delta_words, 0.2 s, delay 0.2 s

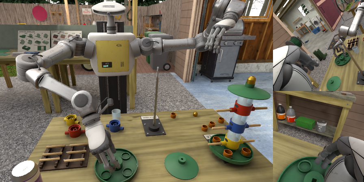R -73 467 447, 42 91 6, 15 0 -99, 61, tips 12 12 134, 26 90 136, 7 90 135, -11 43 71. L 356 128 772, -17 96 -20, 66 26 71, 104, tips 9 10 133, 25 -112 135, 6 -113 135, -11 -113 131. Base. Camera 513, 1 41 91, 100 -1 0

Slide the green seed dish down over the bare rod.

R right 3 down 20 away 1 tipaway 0 close 10t501505500i500495500m500495500r500500500 L right 0 B500500500
